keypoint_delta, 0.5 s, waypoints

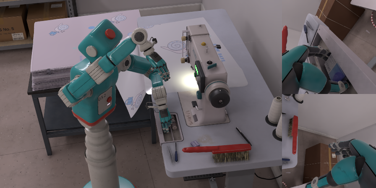R 18 954 1332, 0 100 0, 77 0 -63, 63, tips 10 -8 81, 14 69 82, 3 70 83, -8 70 80, -19 69 68. L 37 1362 1480, 17 99 2, -10 0 99, 46, tips 10 -2 82, 16 -59 83, 4 -57 83, -6 -26 43, -14 -26 39. Camera 2114, -3 62 79, 100 6 0

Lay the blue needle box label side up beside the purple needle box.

R500500500 L500489500503500481499500519t501478497i499512499m500510498r500500498l501500498
